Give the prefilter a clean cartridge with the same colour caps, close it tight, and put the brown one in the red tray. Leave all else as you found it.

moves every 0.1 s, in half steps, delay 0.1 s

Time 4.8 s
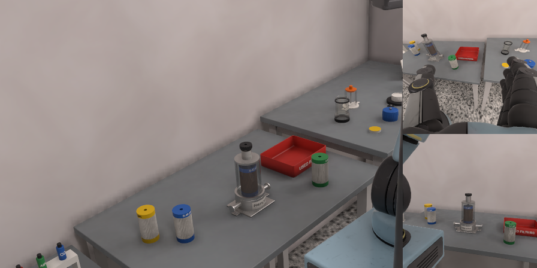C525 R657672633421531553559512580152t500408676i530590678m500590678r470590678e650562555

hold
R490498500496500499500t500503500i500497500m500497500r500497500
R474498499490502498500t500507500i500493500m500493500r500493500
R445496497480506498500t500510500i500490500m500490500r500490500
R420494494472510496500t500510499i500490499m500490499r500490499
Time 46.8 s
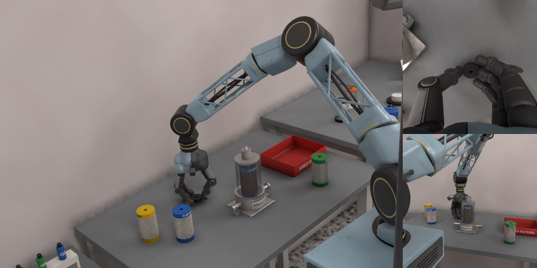C525 R467732636500600500400500499031t500474676i530520677m500528679r470520676e561603607

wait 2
R500504500t500504499m500494499
Rt500499500m500499500
Ri500501500m500501500r500501500
Rt500499500
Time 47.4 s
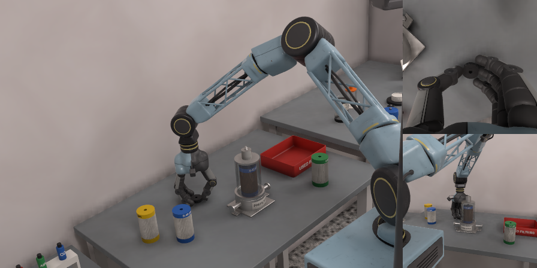C525 R467733636500600500400500499033t500472676i530520677m500529679r470520676e561603607

Rt500499500i500502500m500501500r500502500
R500496500t500499500i500502500m500501500r500502500
R500480500t500495500i500506500m500505500r500506500
R500462500t500492499i500511500m500508499r500510501
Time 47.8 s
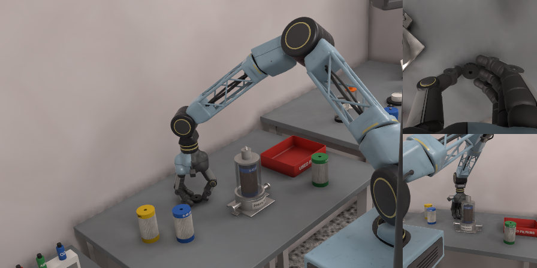C525 R467733636500600500400500499036t500471677i530522677m500530679r470522676e561603607

R502454500502506500500t500490500i500514501m500510500r500513502
R504456499502514502500t500489500i500514501m500510500r500514502
R513452497504528503500t500489500i500513501m500510500r500514501e519458479
R522440494505542505500t500488500i500512500m500511500r500513500
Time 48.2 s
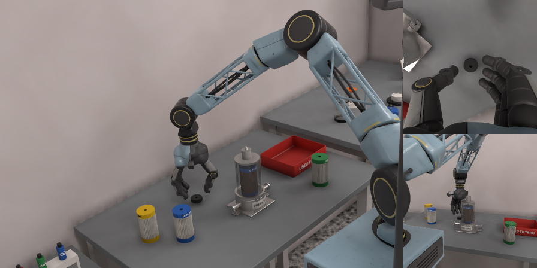C525 R467724636499600501400499505057t500460676i530537678m500541678r470536678e562598604

R535432489507560507500t500488500i500512500m500511500r500513500
R546426487508574510500t500488500i500512500m500512500r500512500
R554424485508584512500t500488500i500512500m500511500r500512500
R559424483505586513500m500507500r500508500e540404416
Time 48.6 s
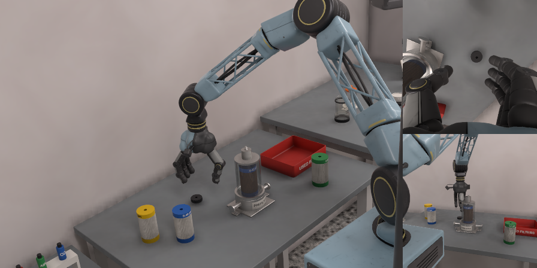C525 R475710634495600507412492547084t500447676i530551678m500555678r470552678e568583595

R561430482505586517500m500502500e540412412
R561432482504586519500e537418408
R561432482502586519500m500499500
R559432481500584520500
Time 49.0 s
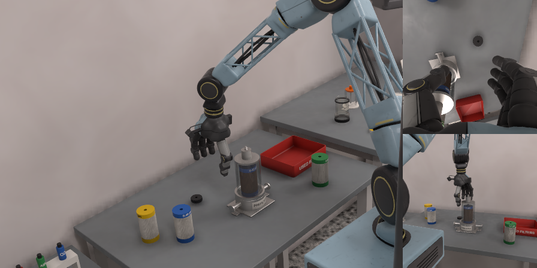C525 R487696630489598516456481588095t500441676i530557678m500559678r470557678e576564576

R561434482499584522500
R561436482499584524500
R559438483499582526500
R557444483496582528500
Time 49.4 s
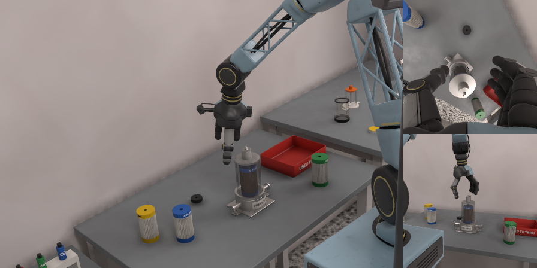C525 R499683627483596523516479597094t500440676i530557678m500559678r470558678e582550555

R554452485494580529500
R550464484494576529500
R541484488495564525500
R530504492496552522500
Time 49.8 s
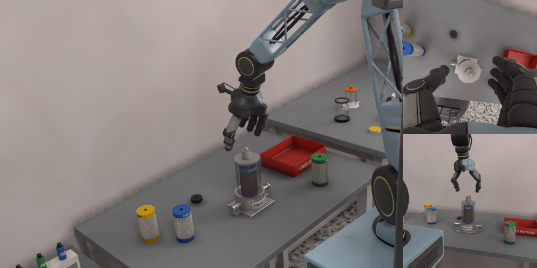C525 R509674624478593530567492574094t500440676i530558678m500559678r470558678e586543535

R517526495497534514500
R509542498498518508500
R500560498
R500576500e481516555
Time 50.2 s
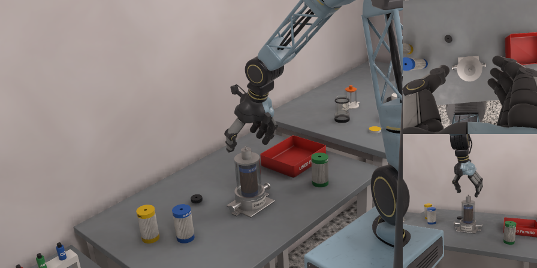C525 R513680623476591533581500558094t500440676i530558678m500559678r470558678e587542532

R500580500e474520556
R500572500e470518547
R500556498e471516533
R500542500e475512523
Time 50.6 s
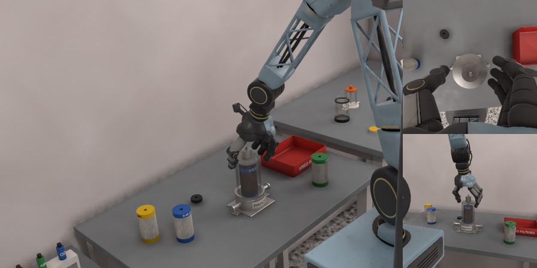C525 R512695623476591533581500558094t500440676i530558678m500559678r470558678e582546543

R502524500e483508511
Re493502503
hold
hold
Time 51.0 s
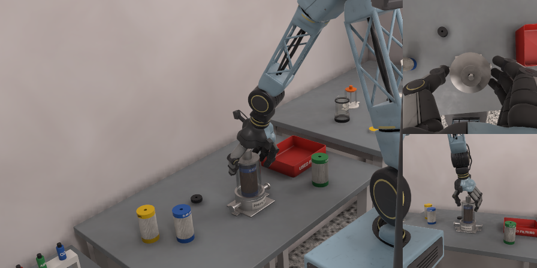C525 R512699623476591533581500558094t500440676i530558678m500559678r470558678e578547546

R500500500
R500500498500500498500t500503500i500496500m500497500r500497500
Rt500506500i500493500m500494500r500493500
Rt500510500i500490500m500491500r500490500
Rt500510500i500489500m500489500r500489500
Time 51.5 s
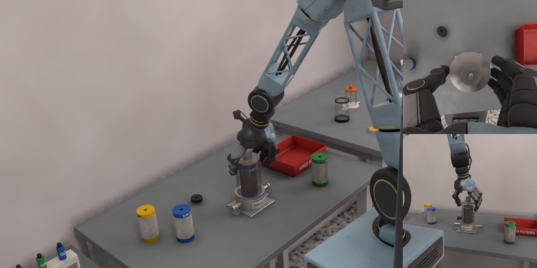C525 R513699623477591533581499558090t500442676i530554678m500556678r470555678e578547545

Rt500508500i500489500m500489500r500489500
Rt500499500i500490500m500488500r500489500
Rt500503499i500500499m500498499r500500499
Rt500510498i500500499m500496499r500500499
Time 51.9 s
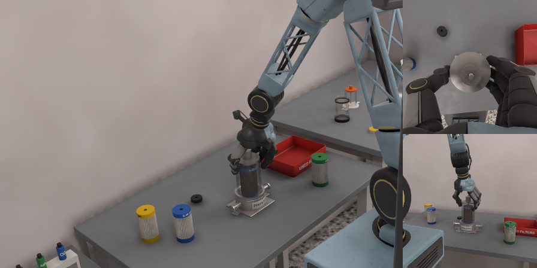C525 R513699623477591533581499558076t500449677i530542678m500548679r470542678e578547545

Rt500516498i500499500m500495499r500499500
R500498500t500514498i500497500m500493499r500497500
Rt500515498i500493499m500488499r500494499
Ri500492499m500487499r500494499
R500492500
R500482500
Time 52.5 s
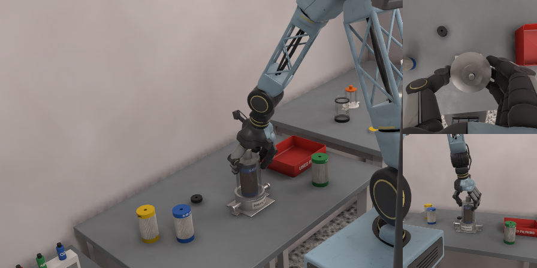C525 R512699623477591533581499558074t500452676i530542678m500549678r470541678e578547545

R500466500
R500450500
R500432500
R500420500
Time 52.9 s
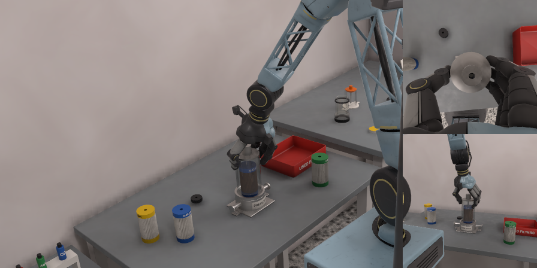C525 R512694623477591533581499558074t500451676i530542678m500549678r470541678e581546542

R500412500500500502500
R500410498
R500410500
R500410500
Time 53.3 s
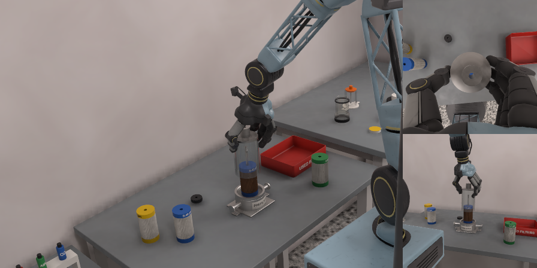C525 R512677623476591533581500558074t500451676i530542678m500549678r470541678e587542531

R500412502
R500414502
R500424502
R500442500
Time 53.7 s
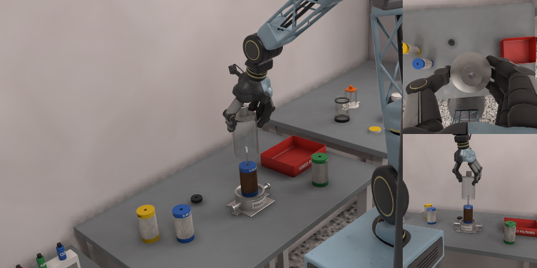C525 R512660623476591533581500558074t500451676i530542678m500549678r470541678e590540521

R500462500
hold
hold
hold
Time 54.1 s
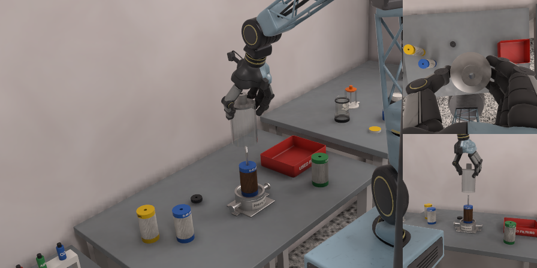C525 R512652623476591533581500558074t500451676i530542678m500549678r470541678e591539516

hold
R499488514500502500500
R497484534
R493500566500504500500
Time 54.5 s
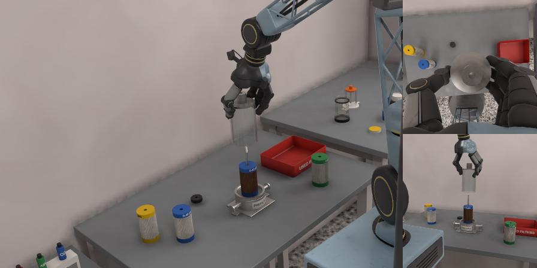C525 R512651624477591533582500558074t500451676i530542678m500549678r470541678e591539517

R488526589500506500500e492518598
R485546603500506500500
R487554603500506500500
R488562596502506500500
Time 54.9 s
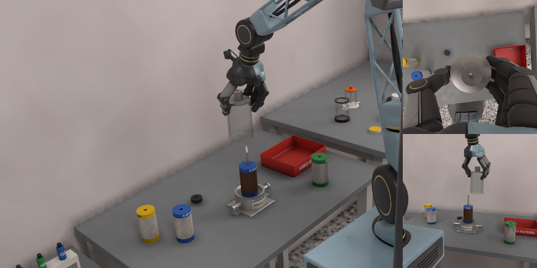C525 R510657642478592533584500555074t500451676i530542678m500549678r470541678e589542534

R488572589502506500500
R490586578502506500500
R493596564502506500500
R495606546
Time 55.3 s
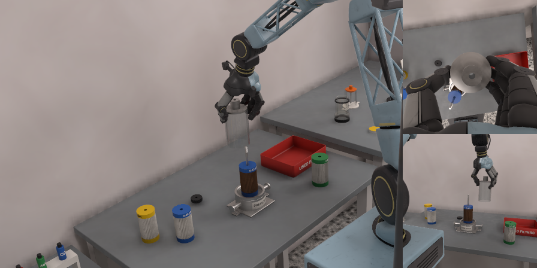C525 R507673660480592534586500551074t500451676i530542678m500549678r470541678e584550555

R496610532502504500500e467542569
R500612518
R500608508502502500500
R502594500
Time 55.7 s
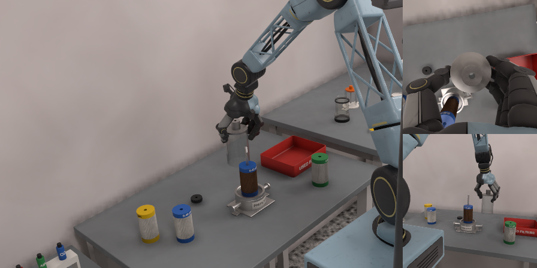C525 R507695666480592534587500549074t500451676i530542678m500549678r470541678e577559570

R500576498
R501552496
R500532498
R500514498
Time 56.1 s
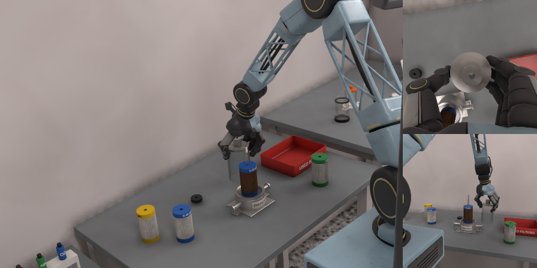C525 R506710666480592535587500549074t500451676i530542678m500549678r470541678e571565577

hold
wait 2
R504506499t500511499i500495499m500491499r500496499
R504506501500500500500t500504500i500498500m500497500r500499500
Rt500499500i500501500m500501500r500501500
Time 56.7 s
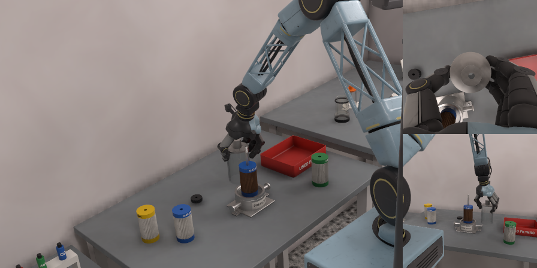C525 R506710666480591535587500549074t500451676i530541677m500549678r470541677e569566577

hold
R502504498i500502500m500501500r500502500
Rt500499500m500501500
Rt500498500i500504500m500504500r500504500
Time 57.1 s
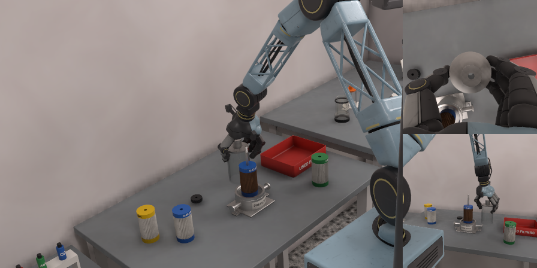C525 R506711666480591535587500549078t500449676i530543678m500550678r470542677e569566577

R502496500t500493500i500510500m500508500r500509500
R502478500t500492500i500513500m500508500r500512500
R500456500t500495500i500509500m500504500e524484484
R500428500t500498500m500500499e532474474
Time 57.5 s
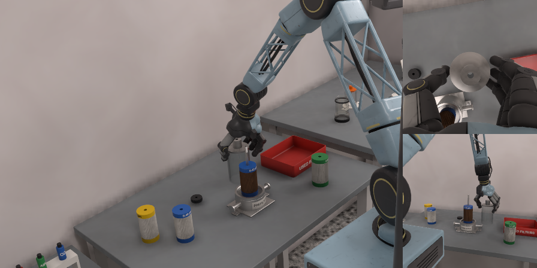C525 R507708666480591536587500549091t500443676i530553678m500558678r470552678e570565576

R498412498m500498500e535468466
R500400490500498500500m500498500
R504402472
R507414444498496500500
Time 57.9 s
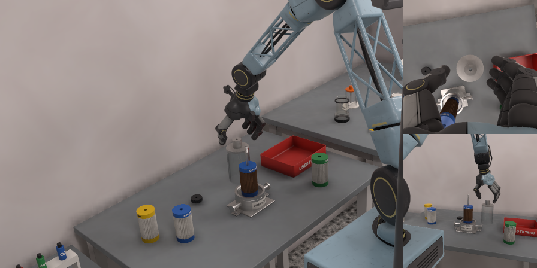C525 R507691665480591536587500550090t500442676i530555678m500556678r470555677e576559569

R509424418498494500500
R512438402500492500500r500501501
R512446394500492500500
R513456388498494500500
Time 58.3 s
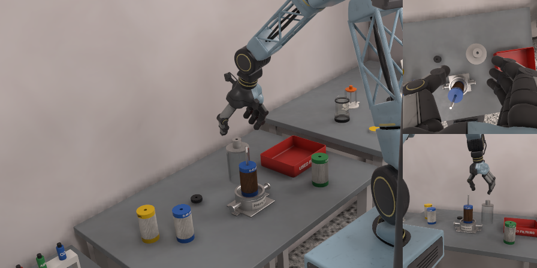C525 R509676648478591535585499553090t500442676i530555678m500556678r470555678e583549553

R513466388498494500500
R513488398498492500500
R509514414
R505550448498496500500
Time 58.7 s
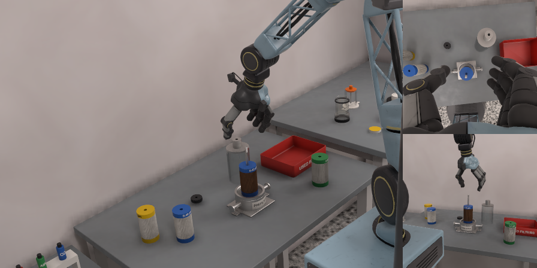C525 R511671627477591534582499557090t500442676i530555678m500556678r470556678e587542533

R503578476e492510539
R501598496498498500500e482520568
R502598500e470522567
R498588498
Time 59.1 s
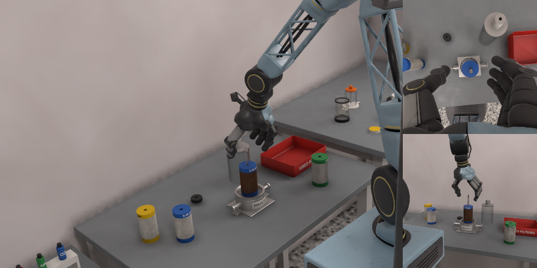C525 R512687623477591533581500558090t500442676i530555678m500556678r470556678e586543537

R500576498
R502560500
R502544500
R500524498
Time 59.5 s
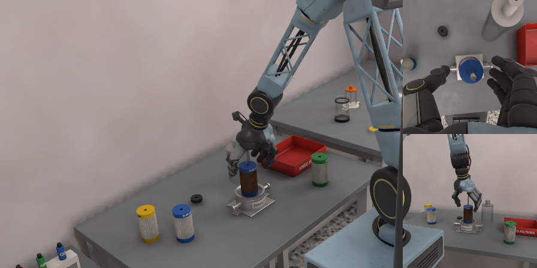C525 R512701622476591533581500558090t500442676i530555678m500556678r470556678e578547547

hold
hold
hold
hold
Rt500504500i500496501m500496500r500497500
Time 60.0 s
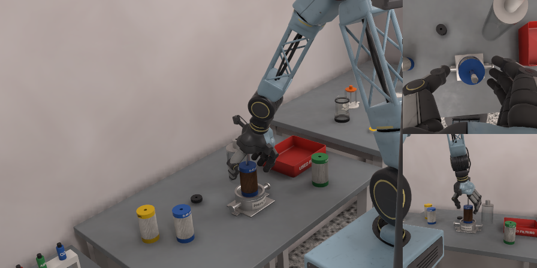C525 R512703622476591533581500558090t500442676i530555678m500556678r470556678e575548548

Rt500507500i500492501m500493500r500493500
Rt500510500i500489500m500490500r500490500
Rt500511500i500489500m500489500r500489500
Rt500512500i500489500m500489500r500489500
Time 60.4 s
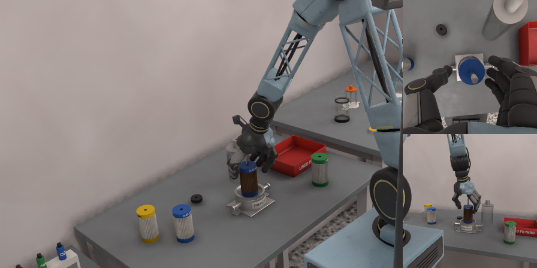C525 R512703622476591533581500558075t500449676i530547678m500548678r470548678e575548548

Rt500512500i500489500m500488500r500489500
Rt500512500i500488500m500488500r500488500
Rt500512500i500488500m500488500r500488500
Rt500512500i500488500m500501500r500488500
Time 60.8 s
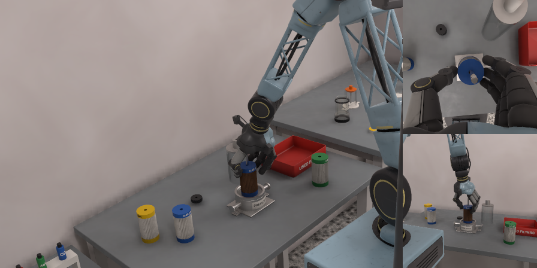C525 R512703622477591533581500558051t500462676i530533678m500537679r470535678e575548548

Rt500499500i500494500r500489500
R498500500i500499500r500494500
Rt500504499i500497499m500497499r500499499
Rt500510498i500495499m500495499r500499499
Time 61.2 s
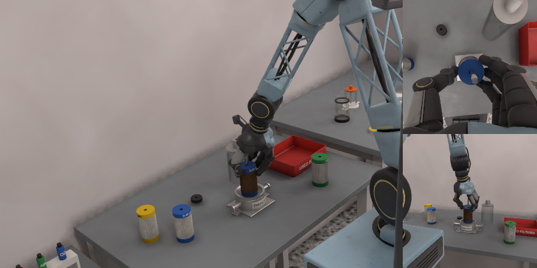C525 R512703622476591533581500558052t500463676i530527679m500539679r470524678e575548548

Rt500514497i500493498m500493499r500497498
Rt500514496m500492498r500495498
Rt500509498i500494498m500493499r500497499
R500498500
hold
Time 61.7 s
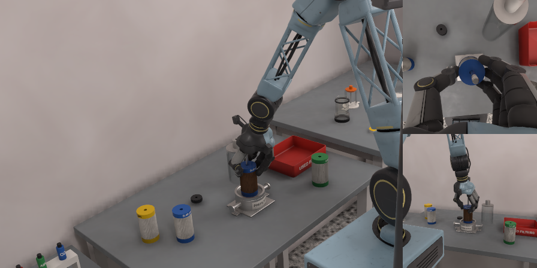C525 R512703622476591533581500558048t500467676i530526678m500539678r470524677e575548548

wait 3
R500496500
R500486500
R500470500
R500446500
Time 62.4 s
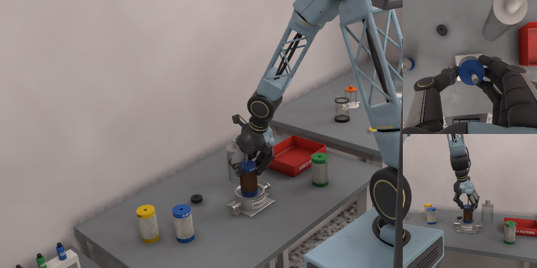C525 R511702622477591533581500558048t500467676i530526678m500539678r470524677e576548547

R500428500
R502412500t500509498
R500404500t500511497i500494498m500492498
R500398500t500512497i500493498m500491498r500496499
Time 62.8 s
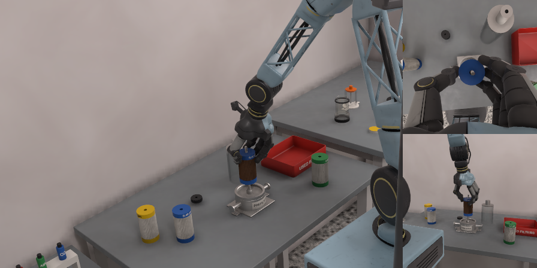C525 R512689622477591533581499558048t500467676i530526678m500539678r470523677e583544540

R498400500
R500400502
R500404502
R500418502
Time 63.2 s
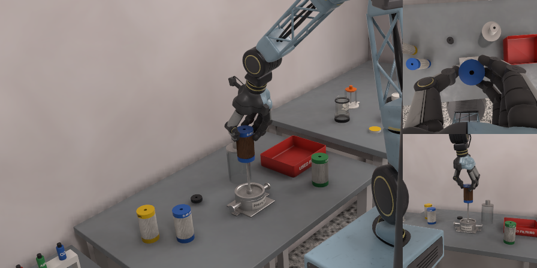C525 R512669622477591533581499558048t500467676i530526678m500538678r470523677e589541526

R500440502
R500470502
hold
R500500500
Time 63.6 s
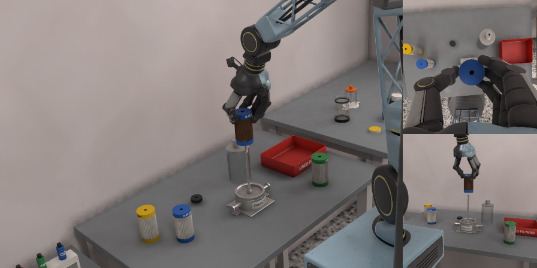C525 R512656622477591533581499558048t500467676i530526678m500538678r470523677e590539519

hold
hold
R508490512500502502500
R519486526500506500500
R536496552498510500500
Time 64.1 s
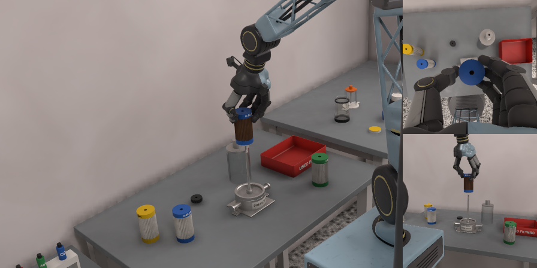C525 R512656623477591533581500558048t500467676i530526678m500538678r470523677e590539519

R549518571498514500500
R556536585498514500500e506512569
R560544588500514500500e509516573
R560548586502514500500e509518575
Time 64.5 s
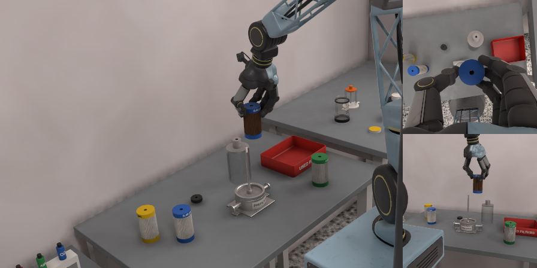C525 R521658636480592534586500551048t500467676i530526678m500538678r470523677e591541527

R558550585502514498500
R558548585502514498500
R558550585500514500500
R560550586500516500500
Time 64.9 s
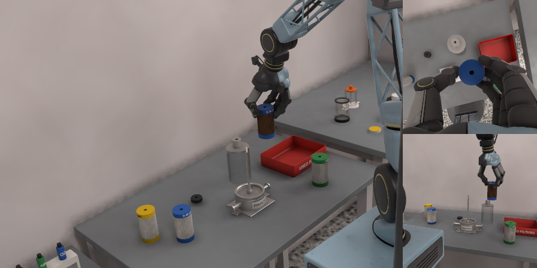C525 R532668653483592536590500543048t500467676i530526678m500538678r470523677e592545543

R558550583502516500500
R558550585502514498500
R558550583502514498500e507536573
R556556583502514498500
